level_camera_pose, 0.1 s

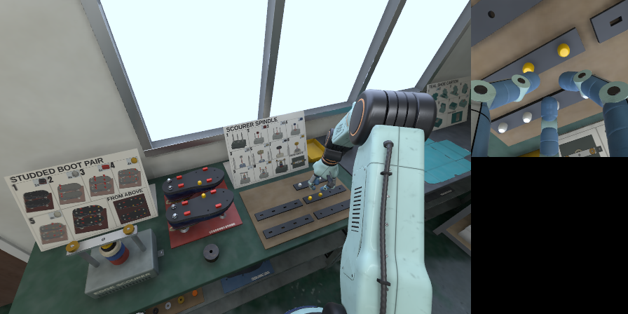R 358 680 545, -1 100 0, -78 0 63, 23, tips 0 -20 146, 17 10 147, -17 9 147. Base. Camera 767, 0 68 73, 100 0 0
R589670386499600500422500563023t500500500i500500500m500500500 B500500500

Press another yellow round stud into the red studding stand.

R596676387500600500423500564023
